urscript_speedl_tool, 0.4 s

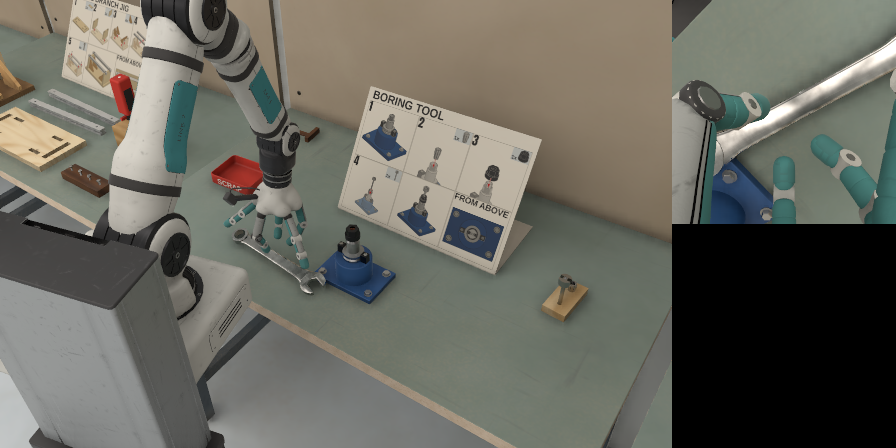R -177 977 1108, -11 99 -12, 61 16 77, 44, tips 0 -30 146, 111 -36 131, 18 24 147, -18 24 147, -113 -36 129. Base. Camera 1864, -3 64 76, 100 5 0

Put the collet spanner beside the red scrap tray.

speedl(in_tool([-0.003, 0.016, 0.062, 0.09, 0.01, 0.17]), a=5)
rq_move(184)
set_thumb([0.000, 0.000, 0.000])
set_index([-0.003, 0.000, 0.003])
set_middle([0.000, 0.000, 0.000])
set_ring([0.000, 0.000, 0.000])
set_little([0.000, 0.000, 0.000])
set_base([0.000, 0.000, 0.000])
